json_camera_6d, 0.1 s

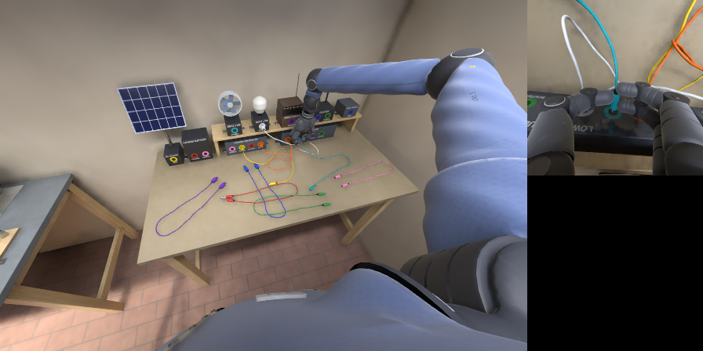R 216 -202 1042, -4 57 82, -95 24 -21, 3, tips 0 -13 159, 15 11 159, -15 14 161. Base. Head -15 49. Camera 1566, 0 -65 -76
{"arm": {"position": [0.216, -0.202, 1.042], "rotation": [0.314, 0.788, -0.530, -0.949, 0.238, -0.207], "gripper": 0.003, "thumb": [0.000, -0.013, 0.159], "index": [0.015, 0.011, 0.159], "middle": [-0.015, 0.014, 0.161]}, "base": [0.000, 0.000, 0.000], "head": [-0.260, 0.856]}

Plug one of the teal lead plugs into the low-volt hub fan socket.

{"arm": {"position": [0.217, -0.194, 1.050], "rotation": [0.318, 0.792, -0.522, -0.947, 0.243, -0.209], "gripper": 0.000, "thumb": [0.000, 0.012, 0.140], "index": [0.015, -0.009, 0.147], "middle": [-0.015, -0.009, 0.147]}, "base": [0.000, 0.000, 0.001], "head": [-0.260, 0.856]}
